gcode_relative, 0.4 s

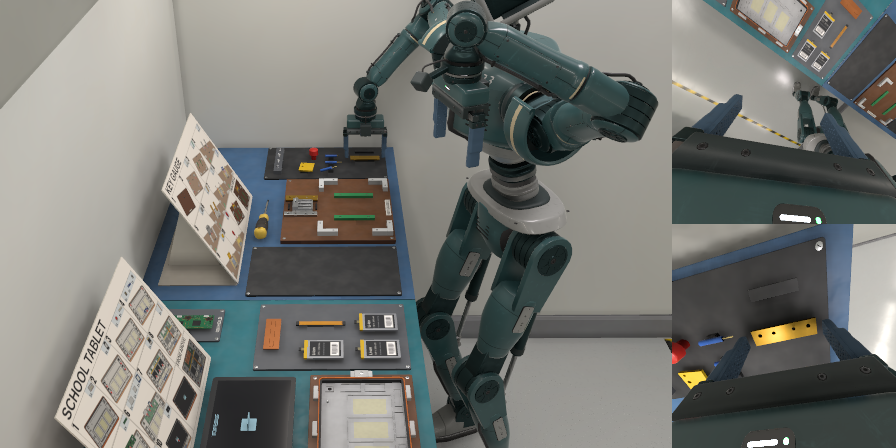R 143 -550 27, 0 0 -100, -94 35 0, 102. L 360 378 521, 0 0 -100, 0 -100 0, 110. Base. Camera 960 1428 1109, -29 -80 -53, -94 34 0

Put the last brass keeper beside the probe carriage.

T1 G91 G1 X0.5 Y0.0 Z-6.4
